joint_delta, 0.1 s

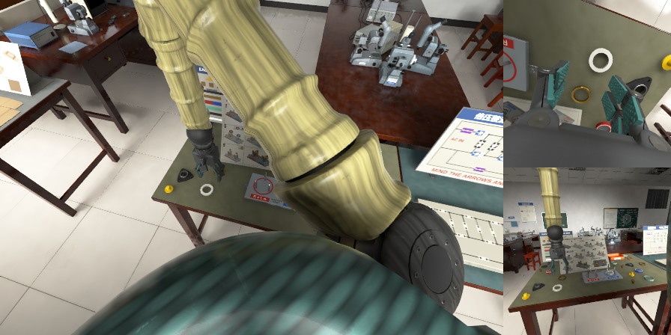R joints 123 -4 -4 116 38 -9 17, 616 -235 92, -1 0 -100, 81 59 -1, 66. Torso joints 807. Base. Head -38 54. Camera 108 -45 832, 47 -37 -81, -62 -79 0

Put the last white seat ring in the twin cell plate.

R464488507465505501509500 B500500500
